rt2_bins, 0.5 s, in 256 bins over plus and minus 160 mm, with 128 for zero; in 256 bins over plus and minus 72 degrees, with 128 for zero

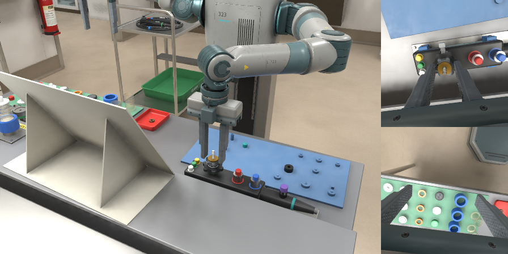R 344 -496 1131, 0 0 -100, 0 100 0, 128. L 739 169 968, 0 0 -100, 2 100 0, 40. Base. Camera 1447 462 1520, -76 -39 -52, -45 89 -1

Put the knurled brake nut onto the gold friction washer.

0 128 128 128 128 128 128 0 122 134 165 128 128 128 176 128 128 128
